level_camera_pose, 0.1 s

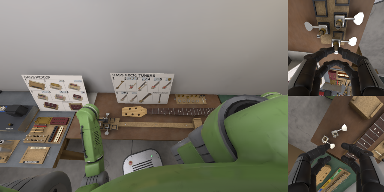R 571 653 228, -1 100 1, -58 -1 81, 25, tips 18 -21 146, 18 21 147, -18 21 147, -18 -21 147. L -339 691 230, -31 94 13, -4 13 -99, 4, tips 18 10 146, 18 -10 146, -18 -5 145, -18 5 145. Base. Head -16 57. Camera 785, 0 84 54, 100 0 0
R643663307499600501442499581025t500500500i500500500m500500500r500500500 L415673307469594513496513401004t500500500i500500500m500500500r500500500 B500500500 E500500

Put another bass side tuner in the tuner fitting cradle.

R643663307500600500442499581025t500500501i500501500m500501500r500499500 L416677307470594513497513401000t500481490i500527485m500525484r500475485
